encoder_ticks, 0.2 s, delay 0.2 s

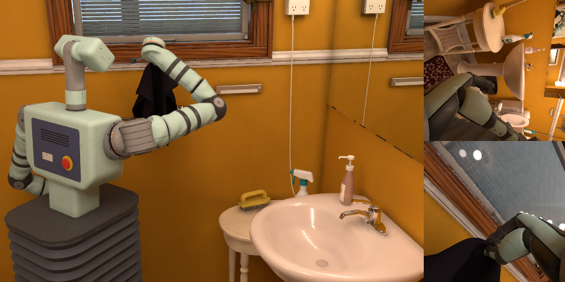R joints 91 38 -25 120 84 -107 81, 430 13 1369, 53 36 -77, 60 48 64, 2, tips 12 30 103, 18 44 106, 7 45 105. L joints -1 32 -39 90 145 -58 33, 258 46 816, -29 -87 41, -61 50 61, 81, tips 13 10 103, 18 -89 104, 3 -90 105. Torso joints 286. Camera -946 -1186 1700, 78 53 -34, 56 -83 0
3083,2475,1767,3413,3002,831,2973,2,12,30,103,18,44,106,7,45,105,2035,2407,1603,3075,3702,1389,2427,81,13,10,103,18,-89,104,3,-90,105,286

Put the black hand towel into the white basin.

3110,2492,1782,3398,3025,815,2971,0,18,64,84,15,18,91,4,35,99,2036,2407,1603,3075,3702,1389,2428,81,13,10,103,18,-89,104,3,-89,105,286
